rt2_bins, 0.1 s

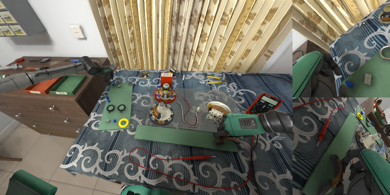R 436 -184 29, 20 7 -98, -17 99 3, 11, tips 17 28 106, 23 64 108, 6 44 65, -10 40 58, -21 40 53. L 620 432 41, 6 2 -100, -97 -23 -6, 11, tips 17 -28 107, 18 -65 108, 6 -43 74, -10 -40 66, -21 -39 60. Base. Head 18 36. Camera 172 27 473, 63 25 -73, 30 -95 -6

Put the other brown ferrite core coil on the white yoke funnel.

0 128 128 128 128 128 128 255 128 130 126 128 127 127 128 129 128 128 128 128 128 128 128 128 128 128 128 128 128 225 128 128 128 128 128 128 128 128 128 128 128 128 128 128 128 128 128 128 128 128
